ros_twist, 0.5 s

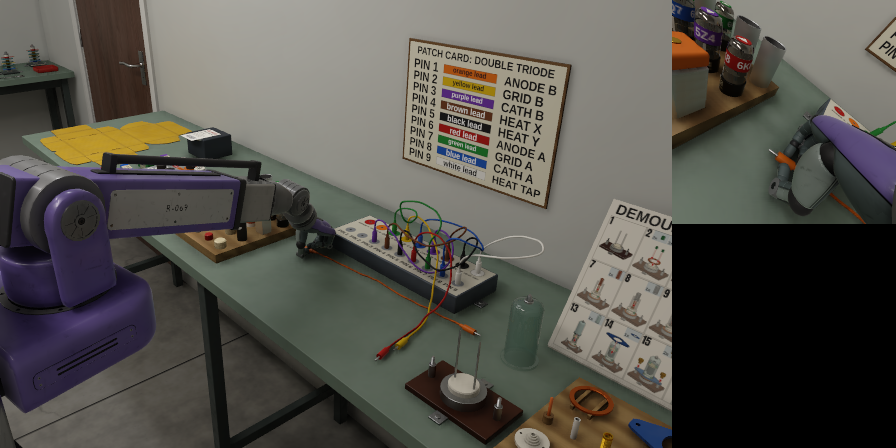R 689 70 -6, -2 12 -99, 100 3 -1, 0, tips 18 35 102, 19 60 102, 7 34 82, -8 30 74, -17 31 65. Base. Camera -299 -803 708, 70 56 -43, 63 -78 1

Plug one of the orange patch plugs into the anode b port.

twist: {linear: {x: 0.001, y: 0.001, z: 0.005}, angular: {x: 0.00, y: 0.00, z: 0.00}}
gripper: {position: 0.000}
thumb: {thumb_x: 0.001, thumb_y: 0.008, thumb_z: -0.002}
index: {index_x: 0.003, index_y: -0.008, index_z: -0.002}
middle: {middle_x: 0.000, middle_y: -0.002, middle_z: -0.012}
ring: {ring_x: 0.001, ring_y: -0.003, ring_z: -0.010}
little: {little_x: 0.001, little_y: 0.000, little_z: -0.007}
cmd_vel: {linear: {x: 0.000, y: 0.000}, angular: {z: 0.000}}
